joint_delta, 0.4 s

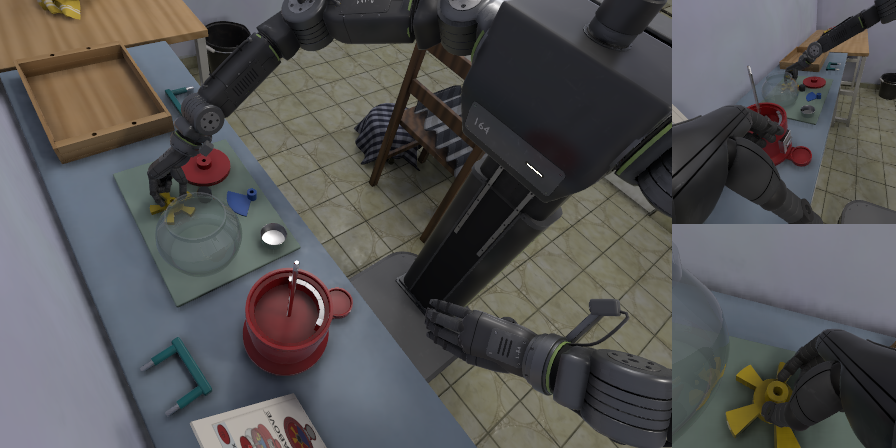R joints 55 60 -85 66 95 -16 23, 588 -407 814, 12 39 -91, 96 -29 0, 15, tips 13 20 104, 13 59 105, 5 37 62, -8 34 55, -18 33 50. L joints 99 77 -110 125 127 -46 -10, 364 162 1041, -43 -38 -82, -65 76 0, 81, tips 13 10 103, 18 -89 104, 3 -90 105, -11 -90 102, -24 -88 86. Torso joints 764. Base. Camera 704 176 1528, -45 -39 -80, -80 59 16

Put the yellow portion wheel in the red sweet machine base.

R500500500500500500500491t500504500i500492500m500500499r500500501l500500500 B500500500
